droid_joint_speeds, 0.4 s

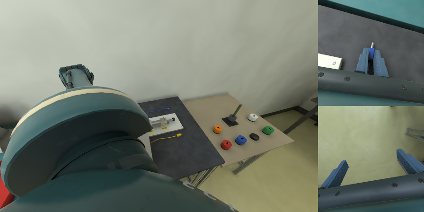R joints 108 -5 78 109 68 96 73, 275 -511 358, 0 0 -100, 0 100 0, 110. L joints 55 92 -145 61 -77 43 135, -107 752 16, -68 21 -71, 30 95 -1, 13. Torso joints 489. Base. Head 55 41. Camera 78 69 585, 44 62 -65, 82 -57 0

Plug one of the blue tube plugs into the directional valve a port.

[0.00, 0.01, 0.01, -0.01, 0.00, -0.01, 0.00, 0.00, -0.25, 0.42, 0.67, 0.39, -0.51, 0.10, 0.05, 1.00, 0.001, 0.000, 0.000, 0.000, 0.00, 0.00]
